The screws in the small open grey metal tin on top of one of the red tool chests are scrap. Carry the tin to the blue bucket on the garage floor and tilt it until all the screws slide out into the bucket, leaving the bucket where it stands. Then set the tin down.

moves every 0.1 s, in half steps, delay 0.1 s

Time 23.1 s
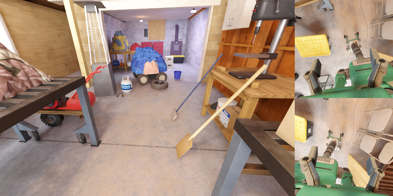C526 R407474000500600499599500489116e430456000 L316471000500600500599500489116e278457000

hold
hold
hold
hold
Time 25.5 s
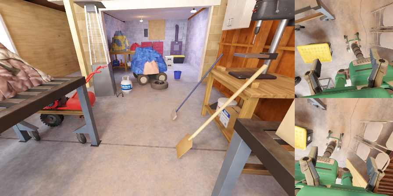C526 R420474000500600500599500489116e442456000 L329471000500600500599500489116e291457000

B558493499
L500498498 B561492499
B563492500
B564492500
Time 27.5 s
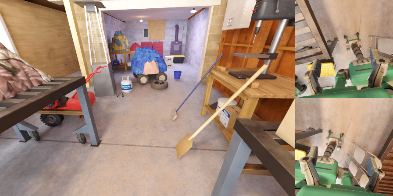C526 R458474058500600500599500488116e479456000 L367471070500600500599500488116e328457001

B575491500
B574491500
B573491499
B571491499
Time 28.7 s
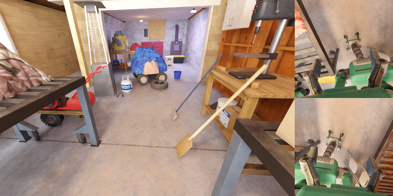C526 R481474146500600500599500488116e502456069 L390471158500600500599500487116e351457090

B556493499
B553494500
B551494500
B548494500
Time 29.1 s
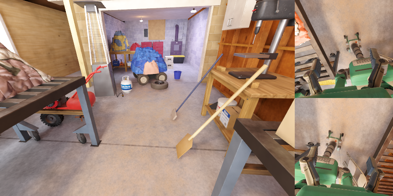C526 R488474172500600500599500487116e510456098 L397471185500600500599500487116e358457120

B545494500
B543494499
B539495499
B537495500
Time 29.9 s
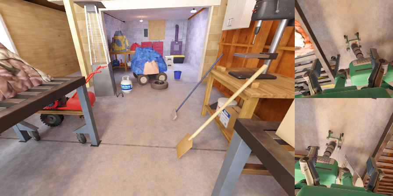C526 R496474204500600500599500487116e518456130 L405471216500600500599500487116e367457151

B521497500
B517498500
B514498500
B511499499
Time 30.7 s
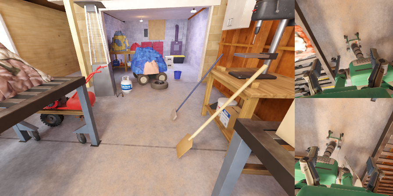C526 R499474213500600500599500487116e520456139 L408471226500600500599500487116e369457161

B506500500
B510500500
R500500502 B514500500
B517500500
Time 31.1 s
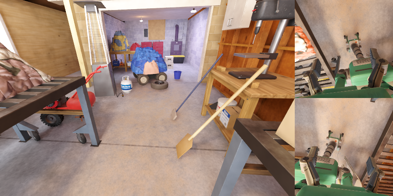C526 R499474216500600500599500487116e521456142 L408471229500600500599500487116e370457164

B520501500
B524501500
B528500500
B531500500
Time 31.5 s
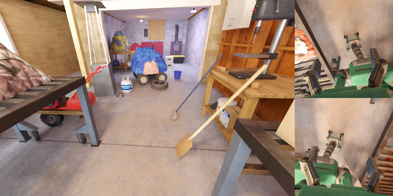C526 R500474225500600500599500487116e522456151 L409470238500600500599500487116e371457172

B533501500
B536501500
B540501500
B542501500
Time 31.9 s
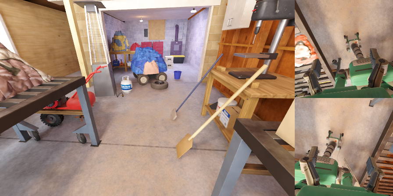C526 R502474241500600500599500487116e523456165 L411471253500600500599500487116e372457187

B545501500
B548500500
B551500500
B554501500
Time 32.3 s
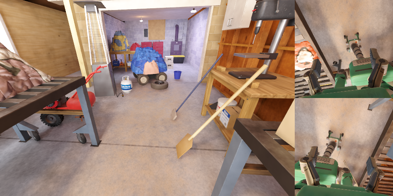C526 R504474261500600500599500487116e525456184 L413471273500600500599500487116e375457206

B556501500
B558501500
B560501500
B563501500
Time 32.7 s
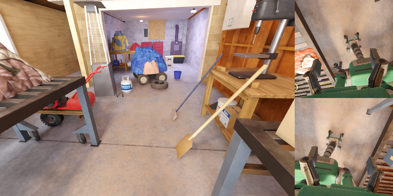C526 R507474289500600500599500487116e529456215 L416471301500600500599500487116e378457237

B565501500
B567501500
B568501500
B569502500
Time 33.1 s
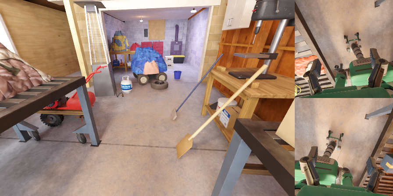C526 R510474314500600500599500487116e531456236 L419471326500600500599500487116e380457258

B570502500
B572501500
B573501500
B574501500
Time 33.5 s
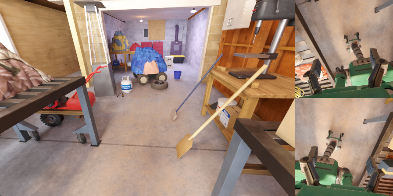C526 R513474344500600500599500487116e535456267 L422471357500600500599500487116e384457288

B575501500
B576501500
B576502500
B577502500
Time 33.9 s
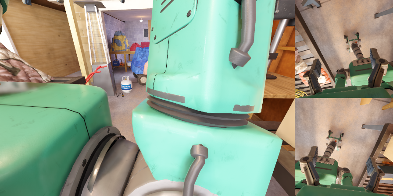C526 R518474381500600500599500487116e539456307 L427471394500600500599500487116e388457329

B577501500
B577501500
B576501500
B576502500
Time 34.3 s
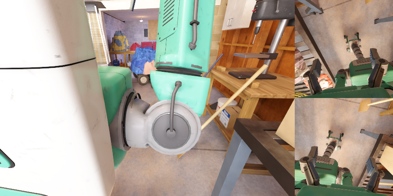C526 R521474411500600500599500487116e542456332 L430471423500600500599500487116e391457354

B575502500
B575501500
B574501500
B574501500
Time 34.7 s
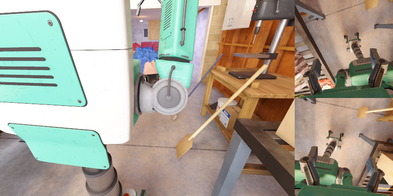C526 R525474447500600500599500487116e547456373 L434471460500600500599500487116e396457395

B572501500
B571501500
B569501500
B568501500
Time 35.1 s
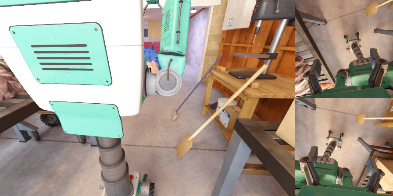C526 R529474478500600500599500487116e550456404 L438471491500600500599500487116e399457426

B567501500
B565502500
B562502500
B560501500
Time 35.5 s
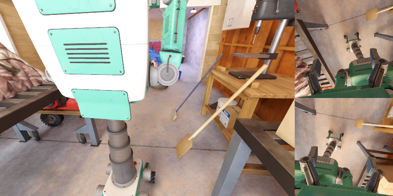C526 R532474507500600500599500487116e554456432 L441471519500600500599500487116e402457454

B558501500
B557501500
B554501500
B551500500
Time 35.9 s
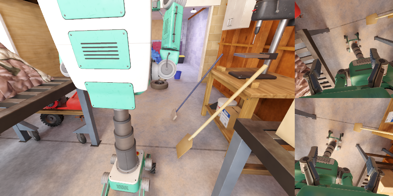C526 R534474528500600500599500487116e556456451 L443471541500600500599500487116e405457473

B548500500
B546501500
B543501500
B540501500
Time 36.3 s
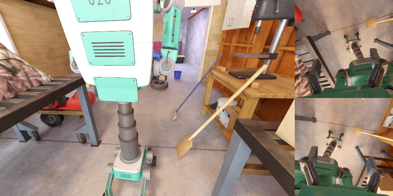C526 R537474549500600500599500487116e558456472 L446471561500600500599500487116e407457494

B537501500
B533501500
B530500500
B527500500
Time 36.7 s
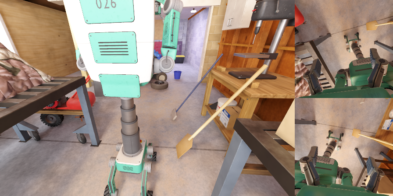C526 R538474564500600500599500487116e560456489 L447471577500600500599500487116e409457510

B524500500
B521501500
B517501500
B514500500
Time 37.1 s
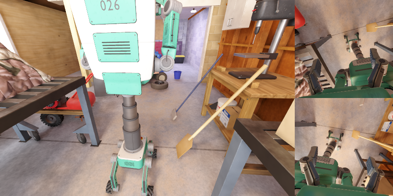C526 R540474575500600500599500487116e561456501 L449471588500600500599500487116e410457523

B510500500
B507500500
hold
B502500500
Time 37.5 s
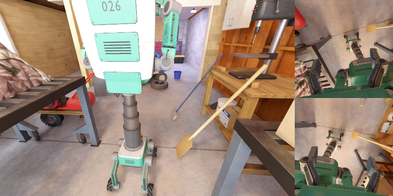C526 R540474578500600500599500487116e562456504 L449471591500600500599500487116e411457526

B504500500
B507500500
B510500500
B514500500
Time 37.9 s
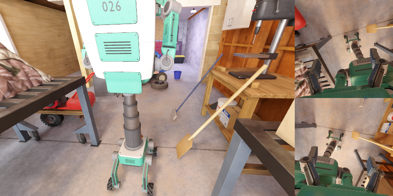C526 R540474581500600500599500487116e562456507 L449471593500600500599500487116e411457529

B518500500
B521500500
B524501499
B527501499
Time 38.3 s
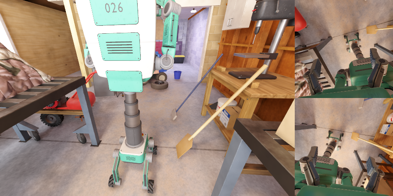C526 R541474588500600500599500487116e563456513 L450471601500600500599500487116e412457535

B531500500
B534500500
B537500500
B540501500
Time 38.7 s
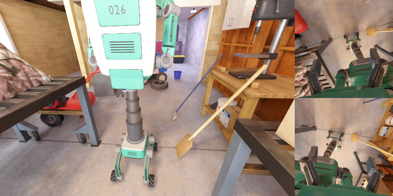C526 R543474604500600500599500487116e565456530 L452471617500600500599500487116e414457552

B543501500
B546501500
B549500500
B551500500
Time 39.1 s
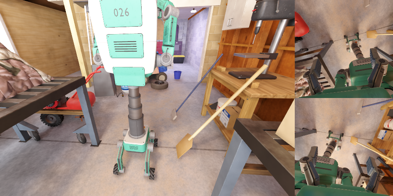C526 R545474624500600500599500487116e567456550 L454471636500600500599500487116e416457572

B554500500
B556501500
B559501500
B561501500
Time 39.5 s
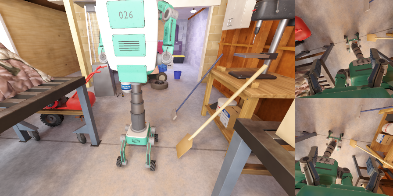C526 R548474644500600500599500487116e569456568 L457471657500600500599500487116e419457590

B564501500
B565501499
B567501499
B568501500
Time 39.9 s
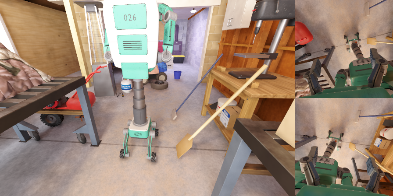C526 R552474672500600500599500487116e573456595 L461471685500600500599500487116e422457617

B570501500
B571500500
B572500500
B574501500
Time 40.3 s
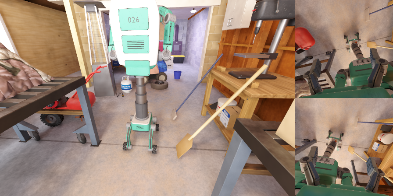C526 R555474703500600500599500487116e576456625 L464471715500600500599500487116e425457647

B575501500
B576501500
B576501499
B576501499
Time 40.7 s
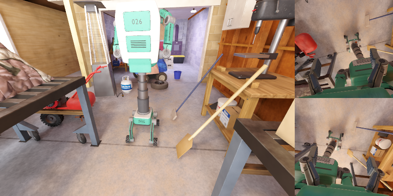C526 R559474735500600500599500487116e580456657 L468471748500600500599500487116e429457679

B576501500
B577501500
B577501500
B576501500
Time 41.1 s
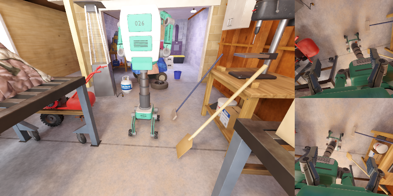C526 R564474768500600500599500487116e584456690 L473471781500600500599500487116e434457712

B576501500
B575501500
B574501500
B574501499
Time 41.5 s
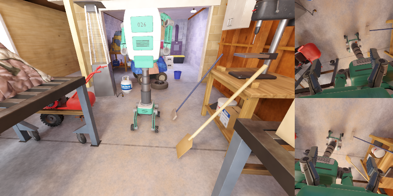C526 R568474805500600500599500487116e589456731 L477471818500600500599500487116e438457753

B573500499
B572500500
B571501500
B569501500
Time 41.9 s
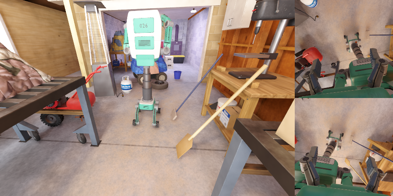C526 R572474836500600500599500487116e594456762 L481471849500600500599500486116e443457785

B567501500
B565501500
B564501500
B562501500
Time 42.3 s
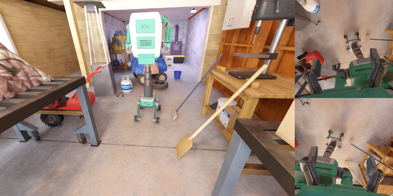C526 R575474861500600500599500487116e596456784 L484471874500600500599500486116e445457806

B560501499
B557500499
B555500500
B552501500
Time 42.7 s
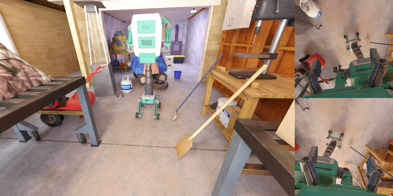C526 R578474887500600500599500486116e599456810 L487471900500600500599500486116e449457833

B550501500
B546501500
B544501500
B541501500
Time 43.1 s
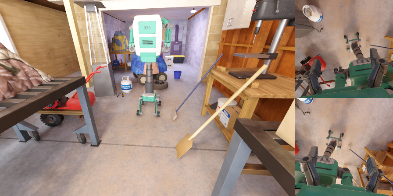C526 R582474910500600500599500486116e603456836 L491471923500600500599500486116e452457859

B538500500
B535500500
B533500500
B529500500
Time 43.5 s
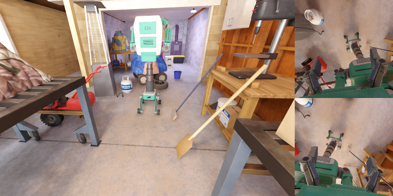C526 R584474926500600500599500486116e605456851 L493471939500600500599500486116e454457874

B526500500
B522501500
B519501500
B515500500
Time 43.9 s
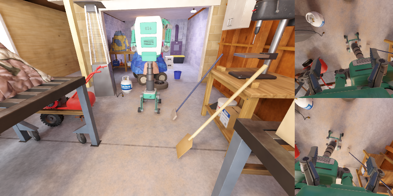C526 R585474936500600500599500486116e606456861 L494471949500600500599500486116e455457884

B511500500
B508500500
B505500500
hold
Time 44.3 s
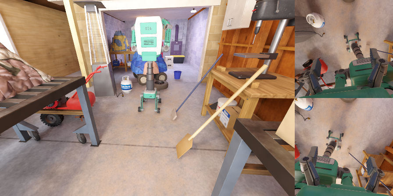C526 R585474939500600500599500486116e606456865 L494471953500600500599500486116e456457888

hold
hold
hold
B501498500
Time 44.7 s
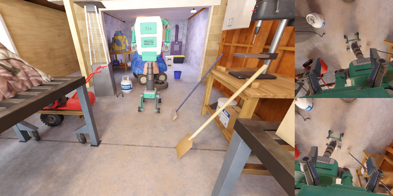C526 R585474939500600500599500486116e606456865 L494471952500600500599500486116e456457888

B504495501
B506492502
B508490503
B510487503
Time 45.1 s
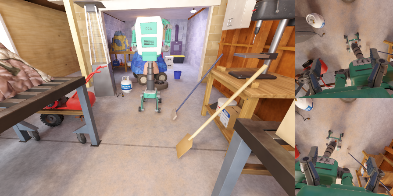C526 R587474942500600500599500487116e610456868 L496471954500600500599500487116e459457890

B512484504
B514481504
B516478505
B518476506
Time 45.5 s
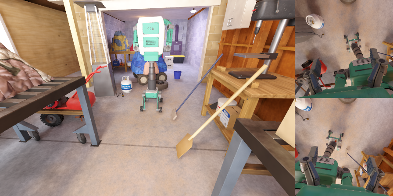C526 R595474947500600500599500488116e618456873 L504471959500600500599500488116e467457894

B520474507
B522471507
B524468507
B526466508
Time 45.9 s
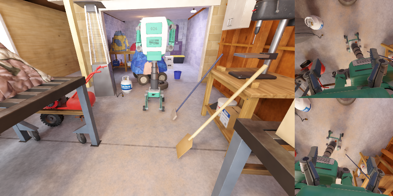C526 R604474955500600500600500490116e627456880 L513471965500600500599500490116e476457898

B528464509
B529461509
B530459509
B532457510
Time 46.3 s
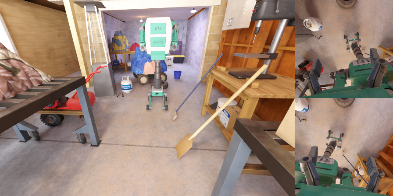C526 R619474967500600500600500493116e643456893 L527471975500600500600500493116e492457907

B534455511
B536453512
B537452512
B539450512
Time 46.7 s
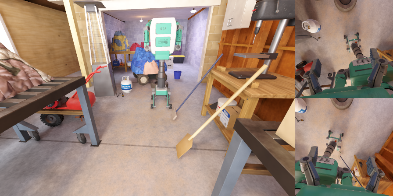C526 R639474985500600500600500497116e668456913 L547471989500600500600500496116e516457921

B540448512
B540447512
B541446513
B543444514
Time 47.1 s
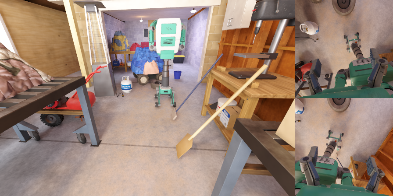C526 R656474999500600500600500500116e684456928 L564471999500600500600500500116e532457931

B544443514
B544442514
B544442514
B545441514
